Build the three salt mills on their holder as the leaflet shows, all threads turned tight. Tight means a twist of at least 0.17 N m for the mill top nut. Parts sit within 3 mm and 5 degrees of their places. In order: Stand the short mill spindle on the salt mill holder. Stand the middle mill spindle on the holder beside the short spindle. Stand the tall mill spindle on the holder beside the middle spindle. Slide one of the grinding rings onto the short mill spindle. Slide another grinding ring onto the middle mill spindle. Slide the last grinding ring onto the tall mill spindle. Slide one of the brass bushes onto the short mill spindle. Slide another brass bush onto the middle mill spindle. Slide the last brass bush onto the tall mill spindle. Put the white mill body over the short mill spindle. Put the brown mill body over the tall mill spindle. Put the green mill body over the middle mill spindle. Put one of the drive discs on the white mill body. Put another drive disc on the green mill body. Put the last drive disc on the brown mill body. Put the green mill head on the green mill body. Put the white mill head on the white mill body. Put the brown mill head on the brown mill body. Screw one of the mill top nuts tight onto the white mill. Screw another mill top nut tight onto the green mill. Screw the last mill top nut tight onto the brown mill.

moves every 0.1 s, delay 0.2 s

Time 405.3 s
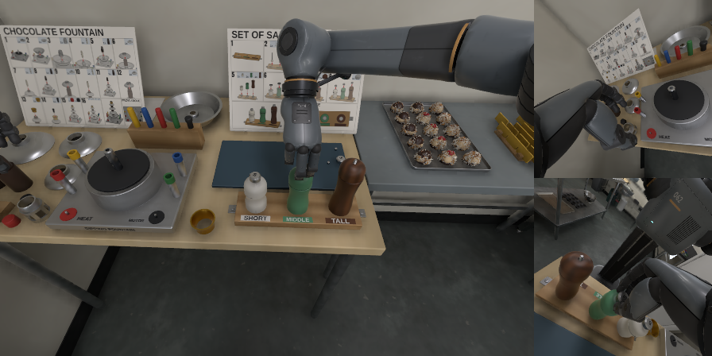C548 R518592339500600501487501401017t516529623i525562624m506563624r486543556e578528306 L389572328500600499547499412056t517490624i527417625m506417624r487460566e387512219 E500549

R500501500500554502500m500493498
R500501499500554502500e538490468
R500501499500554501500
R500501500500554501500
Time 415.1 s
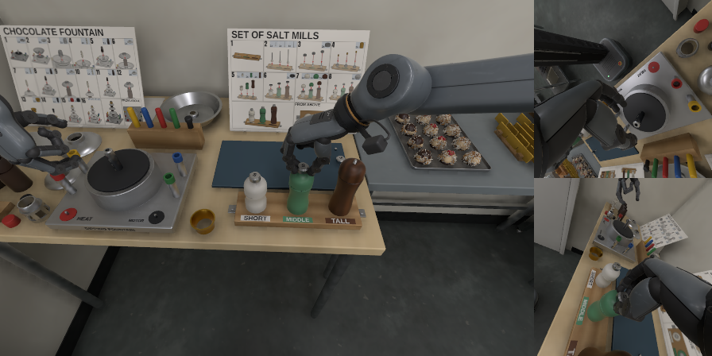C548 R518592338499600500407499537017t516530623i525563624m506563624r486543556e606515280 L402580343527566570476434571056t517490624i527417625m506417624r487460566e377526242 E500549

hold
Rt501510498i500495499 L500500500500499500500
Rt500504499i500498499m500498499 L501501499497495498500
Rt500499500i500501500m500501500 L503502499494490496500
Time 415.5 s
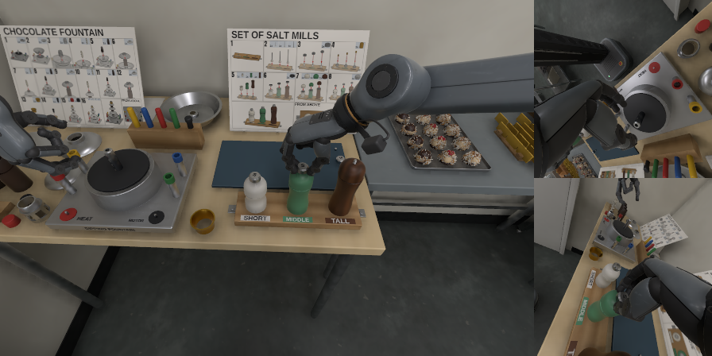C548 R518592339499600500407499537017t516530623i525563624m506563624r486543556e606515280 L402580342527566570475435572056t517490624i527417625m506417624r487460566e377526242 E500549

R500500500500499499500t500499500i500501500 L503502499492488494500
R500500500500497499500t500498500i500502500m500502500 L503502499492487494500
R501500500500480500500t500498500i500502500m500503500 L504502498491487495500
R502500500500460500500t500495500i500505500m500505500r500500501 L505502498491488495500
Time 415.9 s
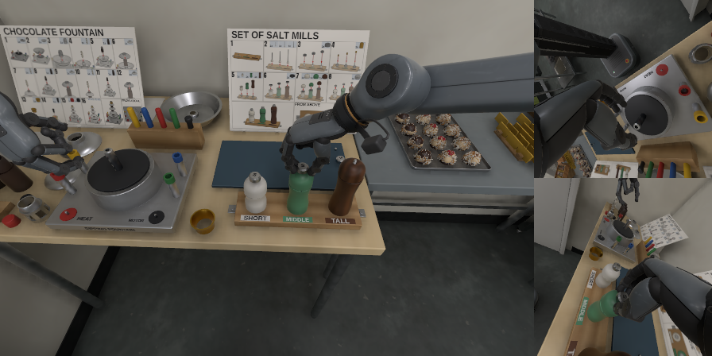C548 R518592338499600500407499536020t516528624i525564624m506565624r486543556e606515281 L403581342522570567463442573056t517490624i527417625m506417624r487460566e376528243 E500549

R502501501500449500500m500505500r500499505e485520528 L505502499491488495500
R501501502500447500500t501497500i500504500m500503500r500497506 L504502499491488495500
R499500501500446500500r500498507 L503502498491488495500
R499500500500446500500r500499505 L503502497491488495500
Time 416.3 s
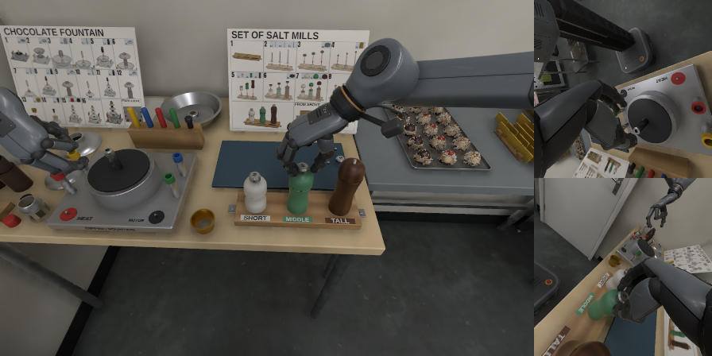C548 R518592339500600500401500486029t516524624i525568624m506569624r486543558e603522288 L404582341515578561445455571056t517490624i527417625m506417624r487460566e375530246 E500549

R499500500500446499500r500500504 L504501497490488495500
R499500501500447499500e457503525 L505500497490488496500
R500500501500447499500 L506500498490489496500
R500500501501446499500r500500501 L505500498490489496500
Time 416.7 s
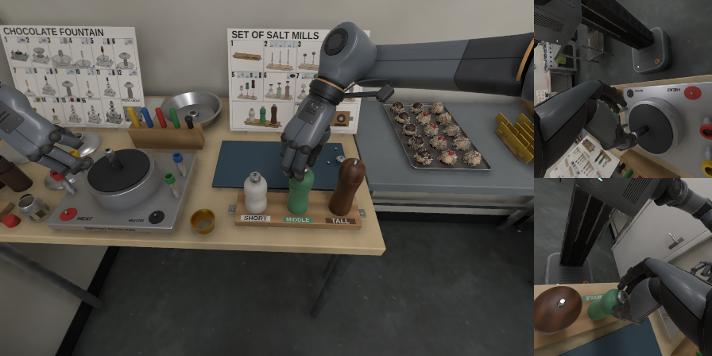C548 R519592339499600500442499419031t517523624i526570624m506570624r487540565e589527301 L406583339511585551430470565056t517490624i527417625m506417624r487460566e375532248 E500549

R499499501502446499500 L505500497490489496500e501500507
R499499500501446499500 L505500496489489496500e501499505
R499499500501446498500e472482501 L506498497489489497500e501503505
R500499501502447498500e476474496 L506499497489489497500e500506505
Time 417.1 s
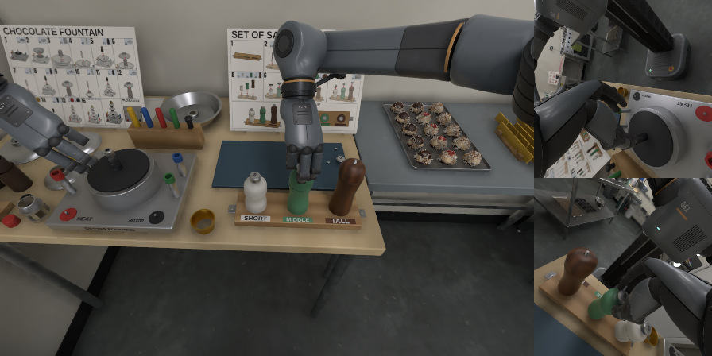C548 R518592339498600500518500402031t517523624i526570624m506570624r487540567e574527307 L408583338508592539418484555056t517490624i527417625m506417624r487460566e375534251 E500549

R499499501502447499500e481468491 L506499497489489497500
R499499500501446499500e488469488 L506499496489489497500
R500499500501446499500 L506498497489489497500
R500499499501446500500 L506498497489490498500
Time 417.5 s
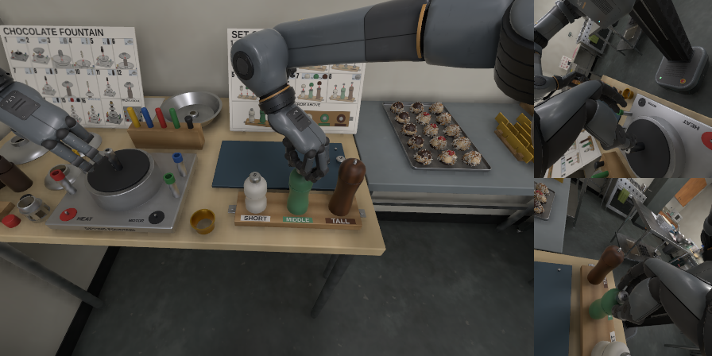C548 R518592340498600500583501445031t517523624i526570624m506570624r487540567e564518306 L410583336507597524410496542056t517490624i527417625m506417624r487460566e376536254 E500549

R500499500501447500500 L507497498489490498500
R500499499501447500500 L507496498488490498500
R499499499501447500500 L507497498488490498500
R500499499501447500500 L507497498488490498500
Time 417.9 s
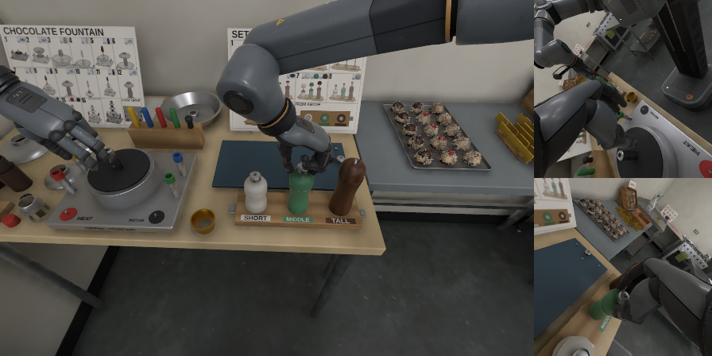C548 R518592340499600500597501523031t517523624i526570624m506570624r487540567e567508301 L413582335508599509404505527056t517490624i527417625m506417624r487460566e376537256 E500549

R500499499500447500500 L506496498488490498500
R500500498500447500500 L506496497488491498500
R501500498500447501500e547507475 L506496498488491499500
R501500499500448501500 L506496499488491499500
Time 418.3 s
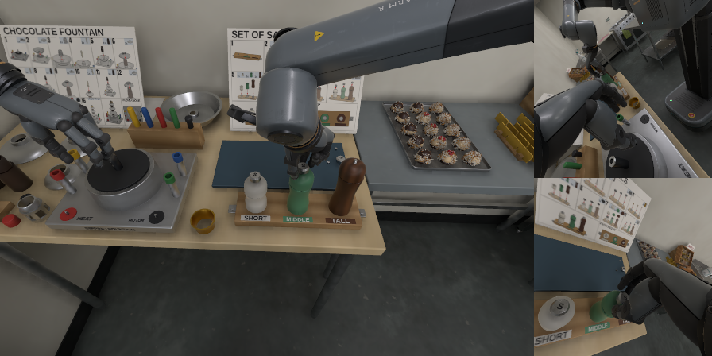C548 R517592339500600500550500586031t517523624i526570624m506570624r487540567e582505294 L416580333511599491401512511056t517490624i527417625m506417624r487460566e376539259 E500549

R502500500501453501500 L506496499489492499500
R502501499500458501500 L505497499490493499500
R502501500500465501500 L505496499490493499500
R501500502500481501500 L505495499489493499500
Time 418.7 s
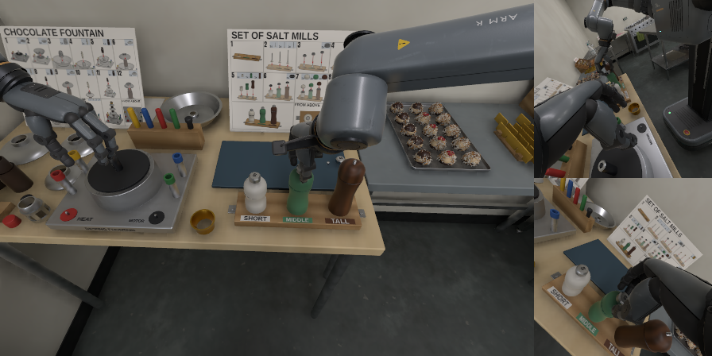C548 R517592339500600500475500597031t517523624i526570624m506570624r487540567e600510284 L418579332515596475401514496056t517490624i527417625m506417624r487460566e376540261 E500549

L505495499488492499500
R500500501499500501500 L505495499487492500500
L506494500487492500500
L507493500487492500500
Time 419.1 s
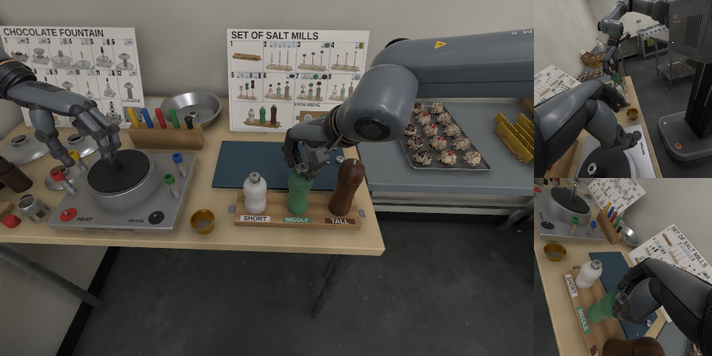C548 R517592339500600501445499584031t517523624i526570624m506570624r487540567e606515280 L421577331519590462402513482056t517490624i527417625m506417624r487460566e377541263 E500549

L507494500487492500500
L507494501487493500500
R500500499 L506493501487493500500
L506493501487493500500
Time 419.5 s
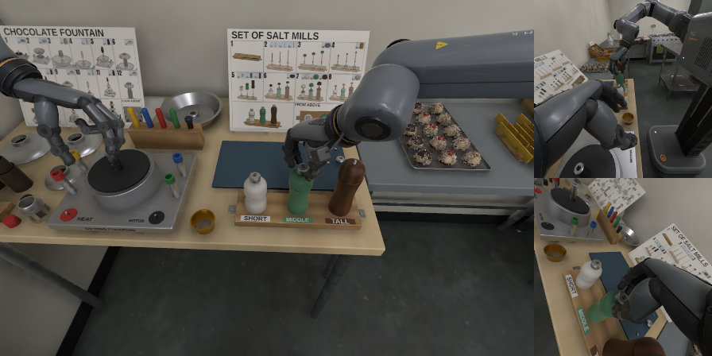C548 R518592339499600500445499584031t517523624i526570624m506570624r487540567e606515280 L424574330524581447405508469056t517490624i527417625m506417624r487460566e378542265 E500549

L505494500489494500500
L503497500494496500500
L501499500
hold
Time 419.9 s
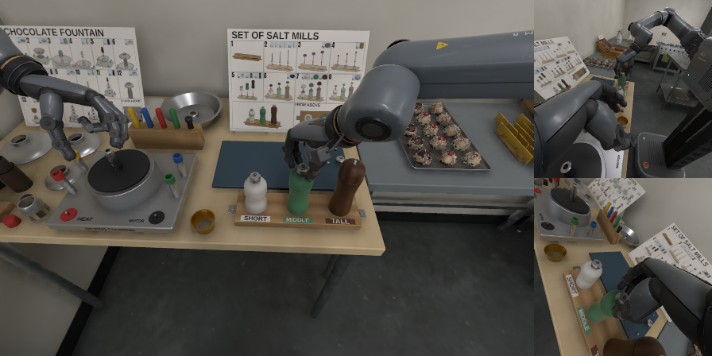C548 R518592339499600500446499584031t517523624i526570624m506570624r487540567e607515280 L426570330530570435409501459056t517490624i527417625m506417624r487460566e379543268 E500549

hold
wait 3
R499499500
hold
R500500500
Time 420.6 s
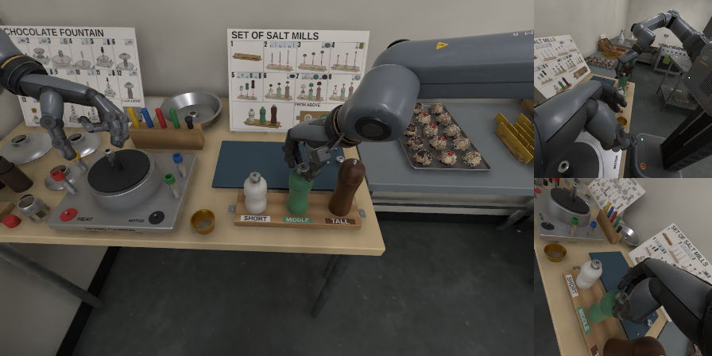C548 R518592339499600500446499584031t517523624i526570624m506570624r487540567e606515280 L427570330531569435410500457056t517490624i527417625m506417624r487460566e379543268 E500549

hold
Rt500501500
Rt500505500i500496500m500496500 L508503503498500500500
R500500500500501500500 L520507506497500499500
Rt500505500i500496500m500496500 L533512511496501498500
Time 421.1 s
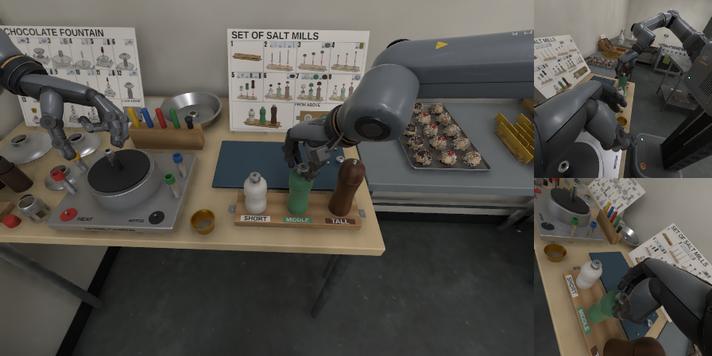C548 R517592339499600500446499584031t517523624i526570624m506570624r487540567e606515280 L427570331531569435410500457056t517490624i527417625m506417624r487460566e379543268 E500549

Rt500504500i500496500m500496500 L542516515495501498500
Rt500499500i500496500m500496500 L547518516494500497500
Rt500502499i500501500m500501500 L548519516494500497500
Rt501512497i500497499m500497499r500500498 L548518516495500497500
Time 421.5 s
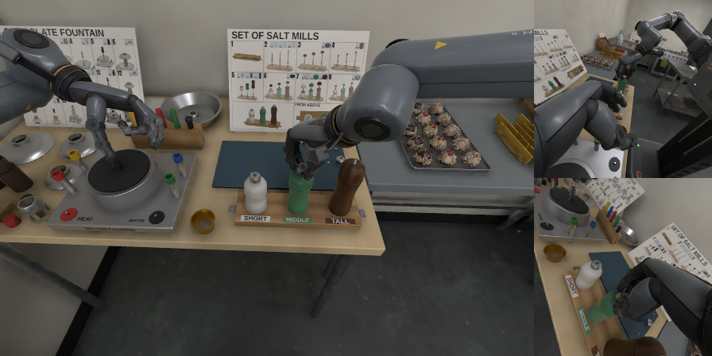C548 R517592339499600500446499584021t517528624i525565624m506565624r487540567e606515280 L442576336532563429409499458056t517490624i527417625m506417624r487460566e382548276 E500549

R500501500500501500500t502522493i499492497m500493496r500500497 L547518515495500497500
R499501500500513500500t502525491i499489496m500489495e491490503 L545517514495499497500
R499500500500528500500t502522492i499490497r500500497 L542516514495499497500
R498499501500539499500m500488496r500500497 L540516514495500498500
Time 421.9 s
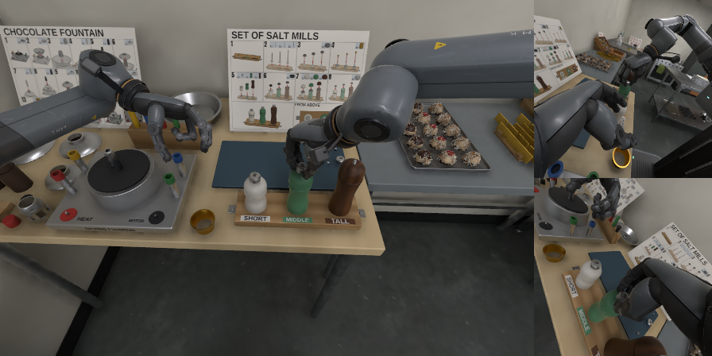C548 R517592339499600500449499586017t517531623i525563624m506565624r487540565e606515280 L463584342534555424409499459056t517490624i527417625m506417624r487460566e391556288 E500549

R498499501500546499500 L543517515495500498500
R499500502500549500500t503521493r500500497e459485524 L547518515496500497500
R500500502500550500500t503520494i499493498m500489496 L548518513496500498500
R500500501500550500500t503518494m500490496r500500497 L548518512497500499500
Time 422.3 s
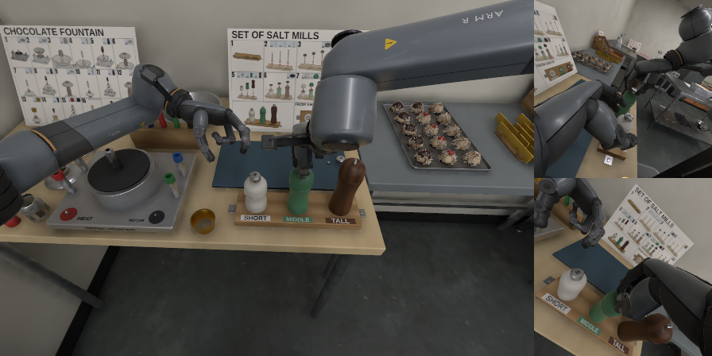C548 R517592339499600500507500600016t516532623i525562624m506565624r487540561e596508286 L482590348535548419409499460056t517490624i527417625m506417624r487460566e404563298 E500549

R500500500500550499500t503517494i500494498r500501497e457499521 L546517511
R500500501499550499500t502516495m500491497 L542518507
R500500501499550500500t502515496i500495499 L535522501
R500500500499550500500t502514496m500492497r500501499 L526524496
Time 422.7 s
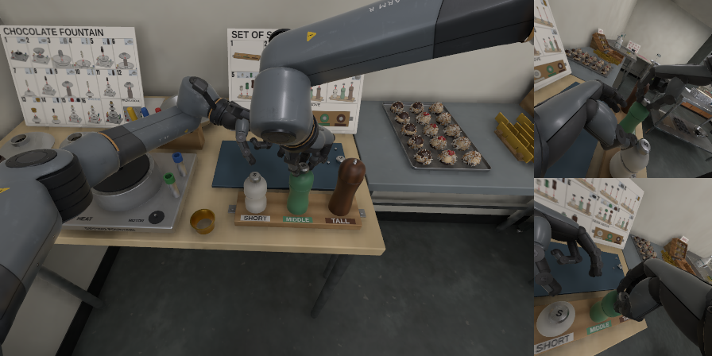C548 R517592339499600501573500569016t517531623i525562624m506565624r487541558e577505296 L502598353535544417408499460056t517490624i527417625m506417624r487460566e422568306 E500549

R500501500499550500500r500502499 L518525493
R499500500499542500500t502513496i500496499e483512510 L510520492
R499500500500523500500 L504511495
R500500499500507500500t501512496m500493497
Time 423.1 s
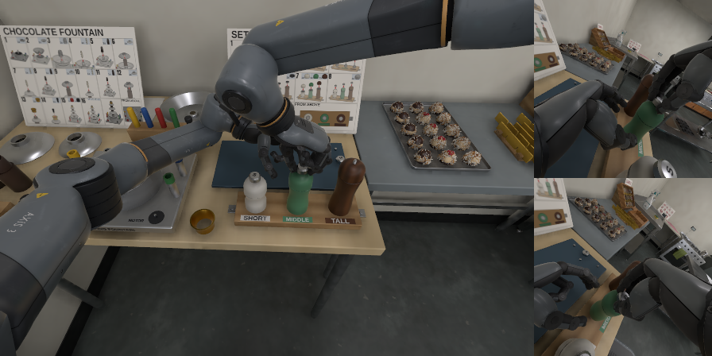C548 R518592340499600501600501502016t517531623i525562624m506565624r486543556e566511303 L513608351535544418408499460056t517490624i527417625m506417624r487460566e432573307 E500549

Rt501510497i500497499m500493498
Rt501507498i500498499m500495498
R499500500t501508498
Rt501504499i500499500m500497499 L500500498
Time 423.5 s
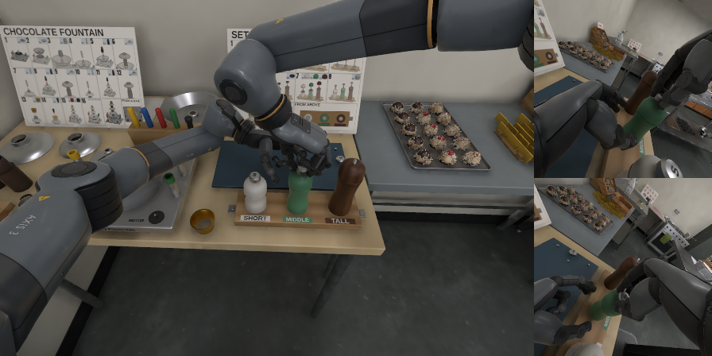C548 R518592340500600501599501489017t517531623i525563624m506565624r486543556e563512304 L513610351536545418408499460056t517490624i527417625m506417624r487460566e432575306 E500549

Rt500501500m500499500 L503501493
Rt500499500i500501500m500501500 L505501490500500499500
R500500500t500499500i500501500m500501500 L506501489
R500500500500490500500t500498500i500502500m500502500 L507502488
R500500500500471500500t500497500i500503500m500502500 L507502488
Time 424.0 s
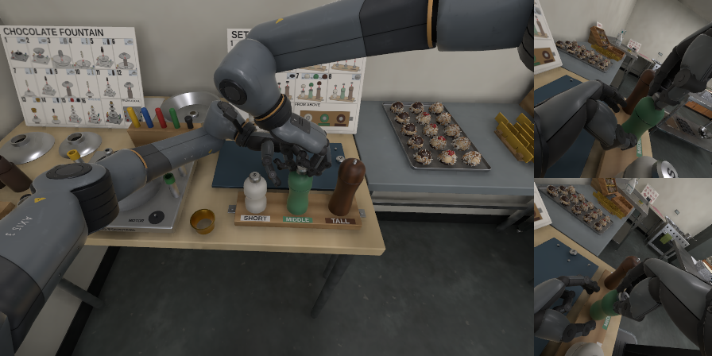C548 R517592340499600501599501490019t517530624i525564624m506566624r486543556e563512304 L515610348536544418408500460056t517490624i527417625m506417624r487460566e430575306 E500549

R500499499501457500500t500495500i500505500m500505500r500499503 L506502487
R500499498501452500500t500495500r500497506 L506501487
R500499499500451500500i500503500m500502500r500498507 L505501490
R500499499500450500500i500502500m500499500r500498506e532490482
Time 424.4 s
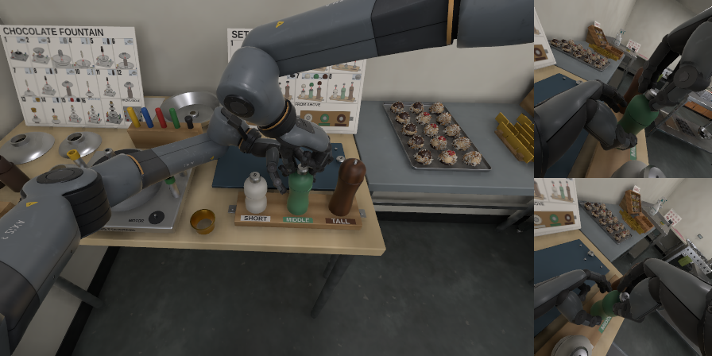C548 R517592340499600501596501527025t517526623i525567624m506569624r486543557e568509301 L517611343536544418408500460056t517490624i527417625m506417624r487460566e427576304 E500549

R500500499501451500500r500500505
R500500499501451500500r500500503 L500500500
R501499499500451500500r500500502
R502500499500451500500e543510475
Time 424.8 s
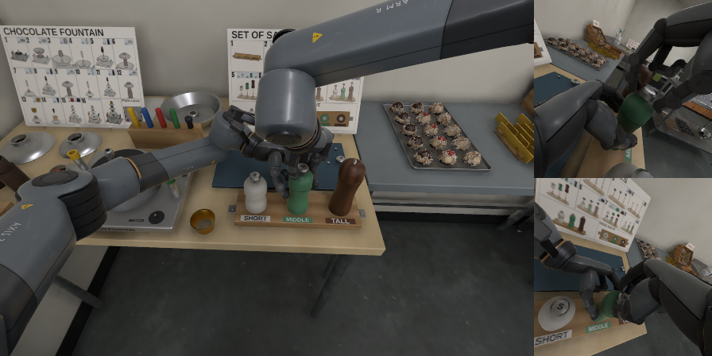C548 R517592339499600501552500586031t517523623i526570624m506571624r487540565e581505294 L519611340536544418408500460056t517490624i527417625m506417624r487460566e425577304 E500549

R502500499500453501500
R501500499500457501500
R501500500500462501500
R501500501500476501500
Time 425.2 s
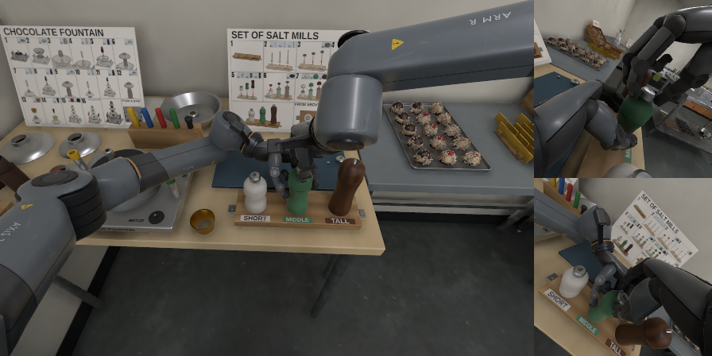C548 R517592339500600500481500598031t517523623i526571624m506570624r487540567e599509284 L519611340536544418408500460056t517490624i527417625m506417624r487460566e425577304 E500549

R500500502500491501500
hold
hold
Rt500502500i500499500m500498500 Lt500498500i500502500m500502500
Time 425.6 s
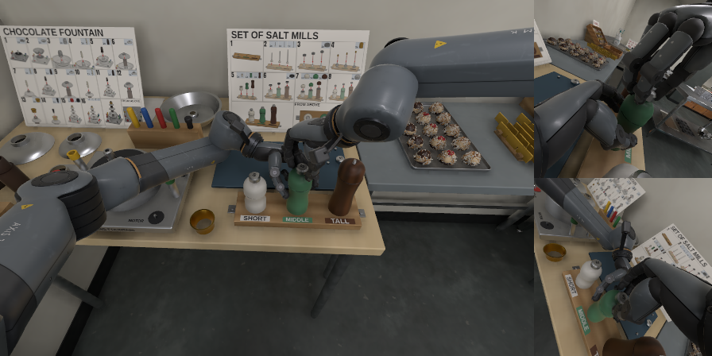C548 R517592339500600501445499584031t517523623i526571624m506570624r487540567e606515280 L518611340536544418408500460056t517490624i527417625m506417624r487460566e425577304 E500549

Rt500508500i499493500m500493500 Lt500492500i499508500m500508500
Rt500503500i500497500m500498500 Lt500497500i500504500m500505500
Rt501507498i500497499m500497499r500500499 Lt501492499i500503499r500500499
R500500500500501500500t502516495i500495498m500495497r500500497 L500500500t501483497i500506499m500505498r500500498
